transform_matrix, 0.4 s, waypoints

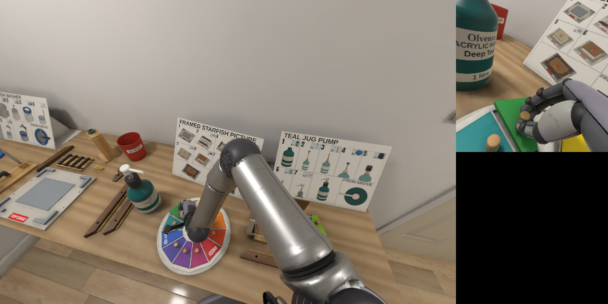R 465 76 46, 26 48 -84, 95 -29 13, 8, tips 12 30 104, 20 51 105, 6 51 106, -8 32 49. Base. Camera 129 -25 697, 67 -21 -71, -30 -95 0
matrix: 0.179 0.950 0.257 0.465 0.829 -0.286 0.480 0.076 0.529 0.127 -0.839 0.046; gripper: 0.008; thumb: 0.012 0.030 0.104; index: 0.020 0.051 0.105; middle: 0.006 0.051 0.106; ring: -0.008 0.032 0.049
base: 0.000 0.000 0.000

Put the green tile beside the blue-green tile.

matrix: 0.188 0.952 0.241 0.459 0.834 -0.285 0.472 0.072 0.518 0.112 -0.848 0.042; gripper: 0.000; thumb: 0.013 0.038 0.102; index: 0.019 0.047 0.104; middle: 0.006 0.049 0.106; ring: -0.008 0.031 0.049
